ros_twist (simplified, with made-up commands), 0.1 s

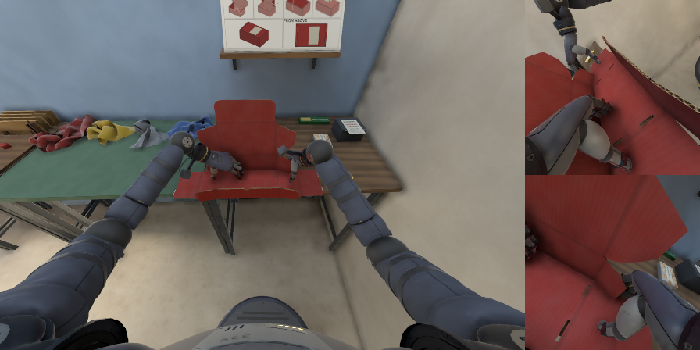R 598 -105 903, -4 18 -98, 100 3 -4, 58, tips 15 11 124, 21 85 125, 4 83 125, -12 84 121, -27 86 109. L 590 151 886, 19 -1 -98, -3 100 -2, 93, tips 15 8 124, 21 -101 126, 4 -101 125, -13 -101 122, -28 -101 104. Base. Head 1 49. Camera 123 0 1426, 66 1 -75, 1 -100 0

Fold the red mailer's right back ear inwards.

right_twist: {linear: {x: -0.074, y: 0.080, z: -0.002}, angular: {x: -0.18, y: -0.20, z: 0.00}}
right_gripper: {position: 0.057}
right_thumb: {thumb_x: 0.000, thumb_y: 0.000, thumb_z: 0.000}
right_index: {index_x: 0.000, index_y: 0.000, index_z: 0.000}
right_middle: {middle_x: 0.000, middle_y: 0.000, middle_z: 0.000}
right_ring: {ring_x: 0.000, ring_y: 0.000, ring_z: 0.000}
right_little: {little_x: 0.000, little_y: 0.000, little_z: 0.000}
left_twist: {linear: {x: 0.000, y: 0.000, z: 0.000}, angular: {x: 0.00, y: 0.00, z: 0.00}}
left_gripper: {position: 0.078}
left_thumb: {thumb_x: 0.000, thumb_y: 0.000, thumb_z: 0.000}
left_index: {index_x: 0.000, index_y: 0.000, index_z: 0.000}
left_middle: {middle_x: 0.000, middle_y: 0.000, middle_z: 0.000}
left_ring: {ring_x: 0.000, ring_y: 0.000, ring_z: 0.000}
left_little: {little_x: 0.000, little_y: 0.000, little_z: 0.000}
cmd_vel: {linear: {x: 0.000, y: 0.000}, angular: {z: 0.00}}
head: {pan: 0.00, tilt: 0.00}
